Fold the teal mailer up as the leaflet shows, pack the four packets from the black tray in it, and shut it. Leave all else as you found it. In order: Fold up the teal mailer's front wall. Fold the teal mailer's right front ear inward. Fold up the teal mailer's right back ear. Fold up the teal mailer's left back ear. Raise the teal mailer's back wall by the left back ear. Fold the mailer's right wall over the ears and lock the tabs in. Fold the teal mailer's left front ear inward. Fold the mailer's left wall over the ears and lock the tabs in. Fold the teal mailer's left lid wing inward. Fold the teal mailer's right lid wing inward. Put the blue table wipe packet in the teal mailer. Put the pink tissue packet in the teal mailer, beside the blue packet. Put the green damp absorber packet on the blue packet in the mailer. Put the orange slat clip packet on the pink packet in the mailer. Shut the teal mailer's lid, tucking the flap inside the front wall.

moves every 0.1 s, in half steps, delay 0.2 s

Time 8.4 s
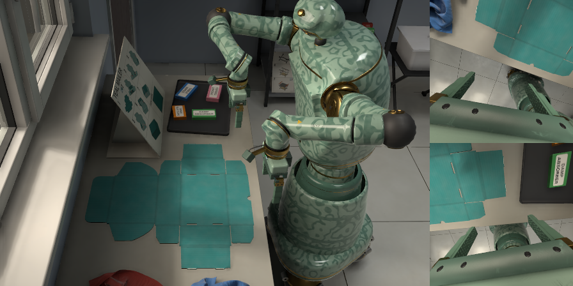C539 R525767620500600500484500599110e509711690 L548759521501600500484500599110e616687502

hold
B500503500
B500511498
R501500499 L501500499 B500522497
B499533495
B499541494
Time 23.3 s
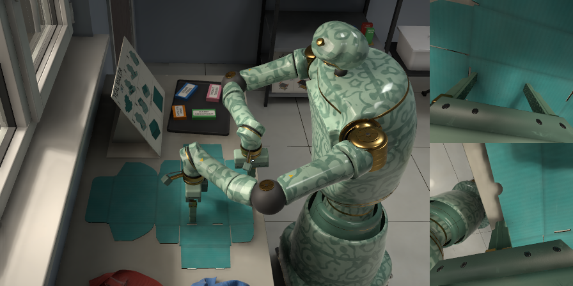C539 R540801573508600500400508497000e524749644 L492805542499600500496500600100e542737491

R465458497499500520500
R455460495497500527500
R444470495497500535500e494474497
R435482494498500540500
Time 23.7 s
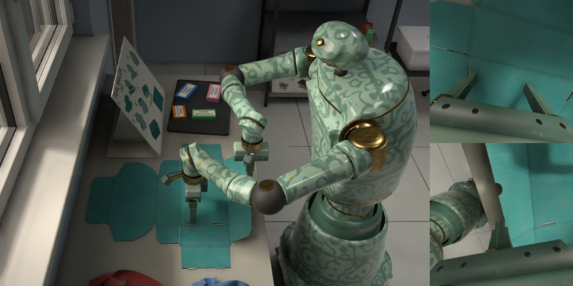C539 R537793573500600501400500497000e521742643 L492805542499600500495500600100e542737491

R430498494498500542500
R427510494497500541500
R428512495497500532500
R431508498499500523500
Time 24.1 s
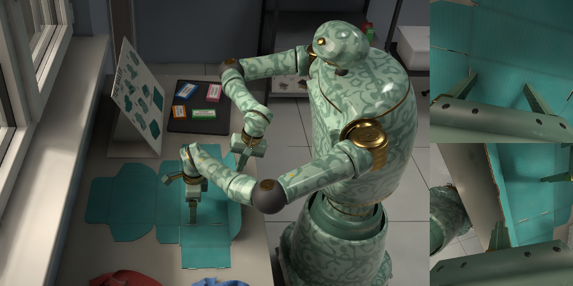C539 R526788573475597499403475497000e520737642 L492805542499600500495500600100e542738491

R438516500501500513500
R448520499
R460522498e507528505
R476520500500500503519
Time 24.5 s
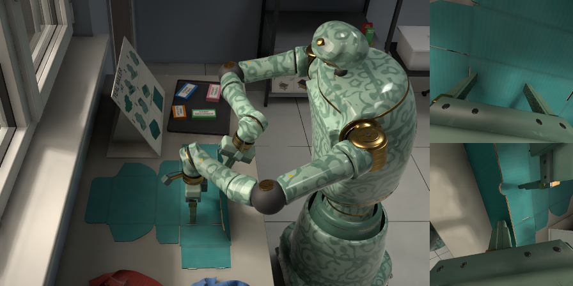C539 R515790572460592498409460497000e521740643 L492805542499600500495500600100e542737491

R519506509
R563496521501502501534
R580502535
R578516548501500499506
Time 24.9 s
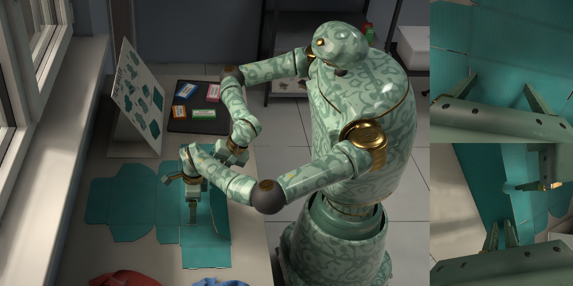C539 R511793572458591498409458496019e522744644 L492805542499600500495500600099e542737491

R562528562500500497500
R548530570
R528522572e513516564
R511514571
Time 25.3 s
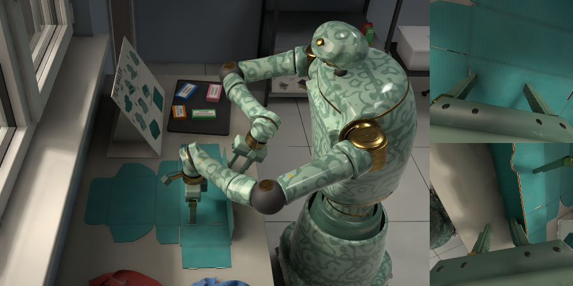C539 R525795580457590498410457496040e522742649 L492805542499600500495500600099e542737491

R489506553
R472504531502500493511
R459500508502500487500
R454498494502500485528
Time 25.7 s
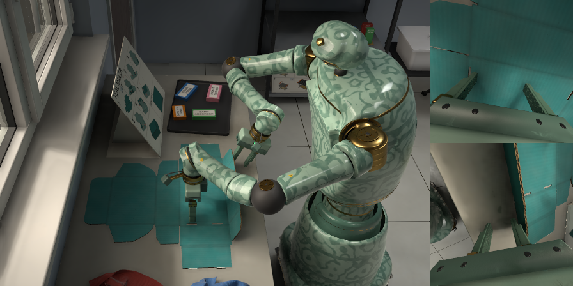C539 R529799595458591498409458497040e525745663 L492805542499600500495500600099e542737491

R460496477501500480500
R466492463501500475510
R477492454500500479500
R484494447501500486500
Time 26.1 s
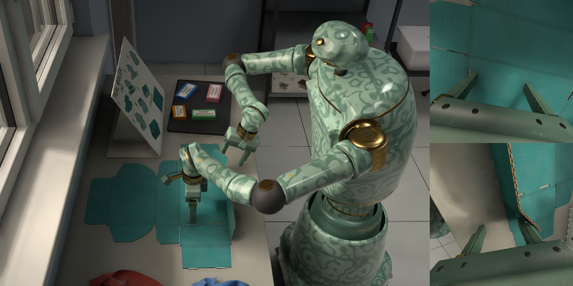C539 R521798595468595499405468496068e525743666 L492805542499600500495500600099e542737491

R493498447
R501498448
R511498455
R512498462499500499473
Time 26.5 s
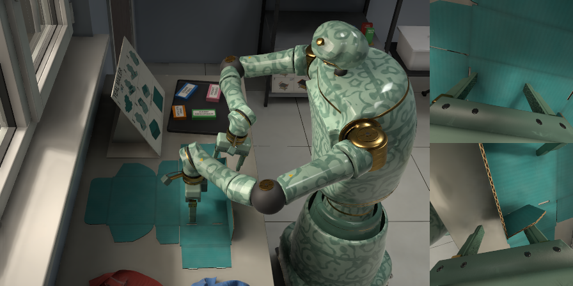C539 R517797584479598500402479496078e523742656 L492805542499600500495500600099e542737491

R504496478
R493492490500500500500
R492494500
R494498500
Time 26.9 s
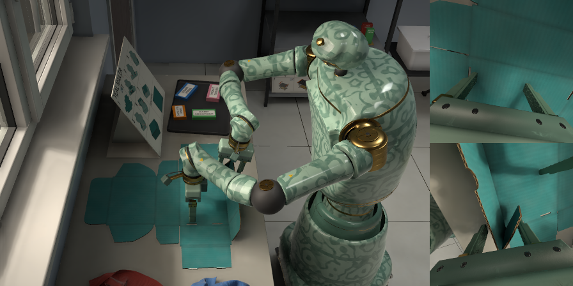C539 R519797577480598499402480497061e522741649 L492805542499600500495500600099e542737491

hold
R499500499500500500460
R499500499500500500460
R499502499500500500466
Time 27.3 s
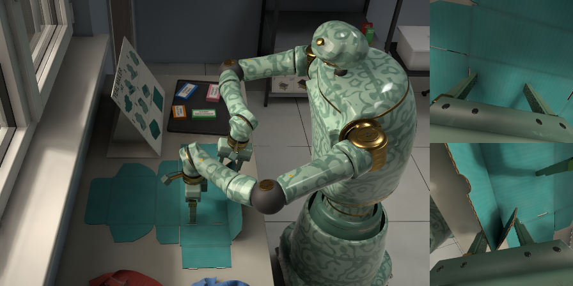C539 R518795577479598499402479497051e521740649 L492805542499600500495500600099e542737491

hold
R500502500499500499497
hold
hold
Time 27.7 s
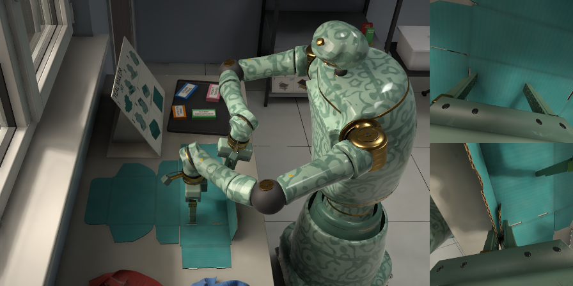C539 R518795577479598499402479497010e521740649 L492805542499600500495500600099e542737491

hold
R500502500501500499540
R500502500501500499540
R500500500501500499540
R500500500499500499516
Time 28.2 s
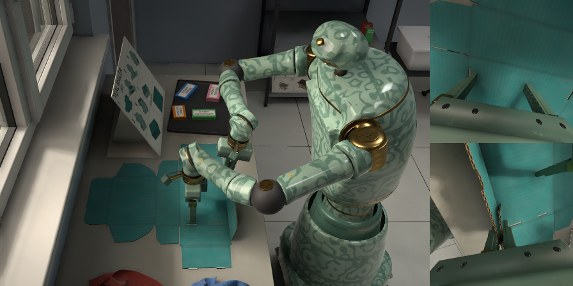C539 R518795577479598499402479497013e521740649 L492805542499600500495500600099e542737491

Re503510503
hold
R489488499500502497500
R473462500499506496500
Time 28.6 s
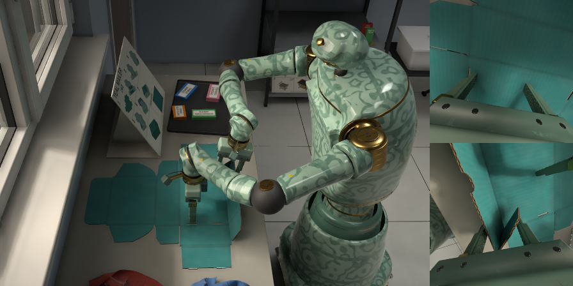C539 R518795577479598499402479497060e522741649 L492805542499600500495500600099e542737491

R466442501499516493500
R470438506496528490500
R476444509496534490500
R478454512495538491500
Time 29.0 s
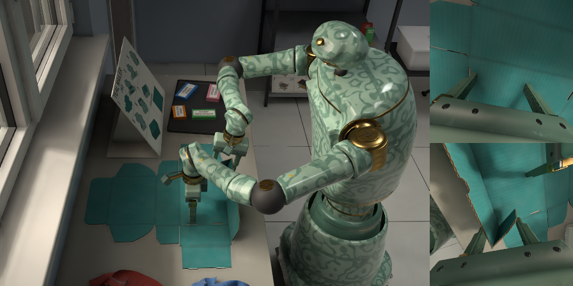C539 R514789577482598500402482502060e520736649 L492805542499600500495500600099e542737491

R475468514496538493492
R472480520498538491500
R466492525499538493487
R465502529500540494500
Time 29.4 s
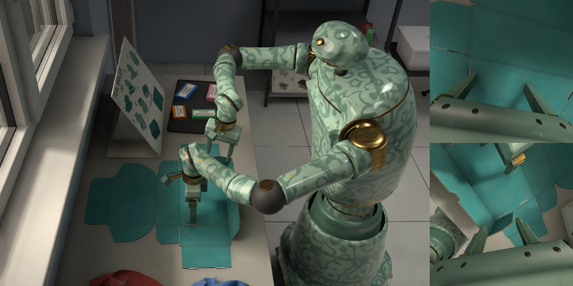C539 R510779579488599500405489529052e519727652 L492805542499600500495500600099e542737491

R462506532500540494487
R460508534500538494500e502504517
R460508534500538494486
R462510532500540494500
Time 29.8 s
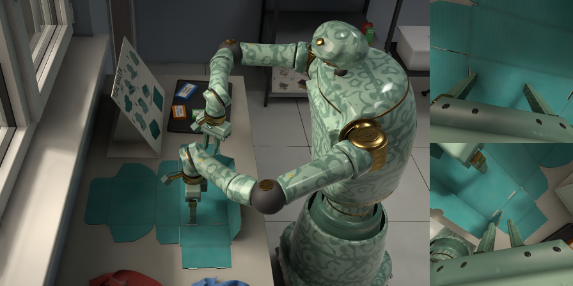C539 R503778585493600502416493554026e520724655 L492805542499600500495500600099e542737491

R460508534502540496488
R462508532502538496500
R458514531502538496500
R456522529503538500500
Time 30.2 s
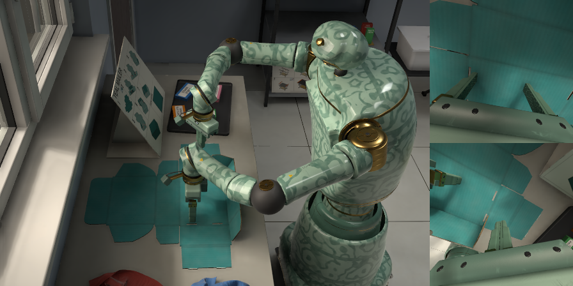C539 R495779593498600503435496576000e520724659 L492805542499600500495500600099e542737491

R456526526503540503500
R455528525503540503500
R453528526503540503500
R453528526503538503500
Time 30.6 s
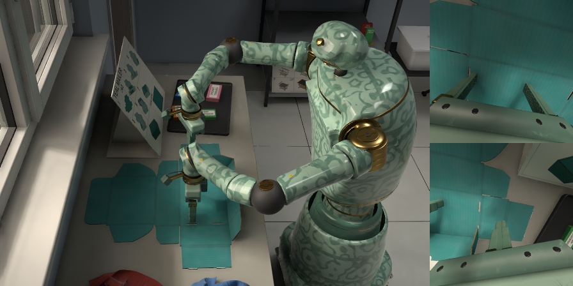C539 R486783599500600505458496591000e520725659 L492805542499600500495500600099e542737491

R456536523503536503500
R462550521503534503500
R472562514501526501500
R487564506
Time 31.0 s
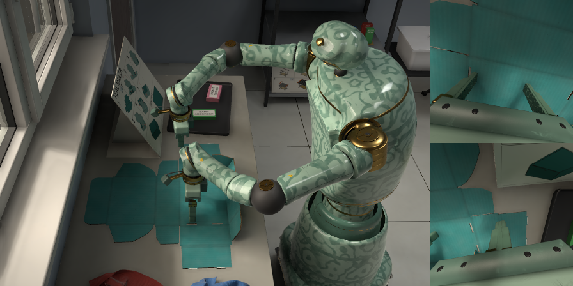C539 R477789604500600506485494599000e520727658 L492805542499600500495500600099e542737491

R497556500
R500542497
R499526499
R500512500
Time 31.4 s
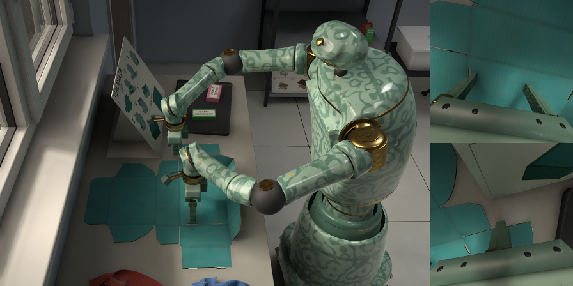C539 R474801606501600507497493600000e521734655 L492805542499600500495500600099e542737491

R500512500
hold
hold
R498510491
R494506481500498500500
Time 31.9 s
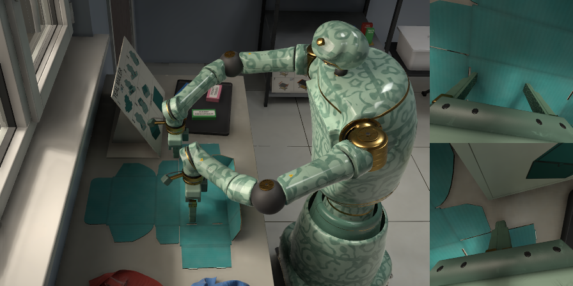C539 R474803606500600507497493600000e521736655 L492805542499600500495500600099e542737491

R491504473500496500500
R490500471
hold
R496500493
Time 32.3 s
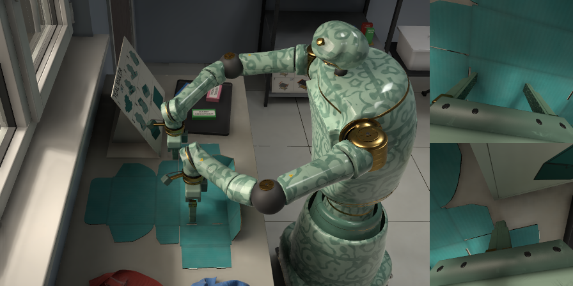C539 R473803603500600507495493600000e521736652 L492805542499600500495500600099e542737491

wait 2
R497498494
R497496494
R497488494
R497482494
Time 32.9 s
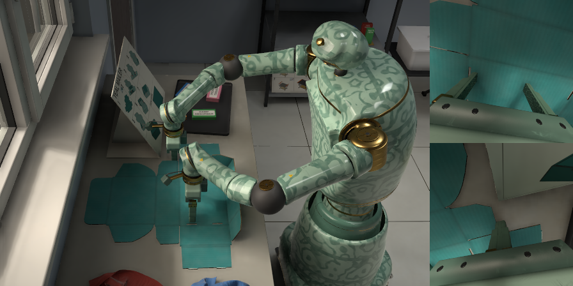C539 R472803602500600508495492600000e520736650 L492805542499600500495500600099e542737491

R498474491494500500500
R498468486492500500500
R498460477486500499500
R499458469479500500500
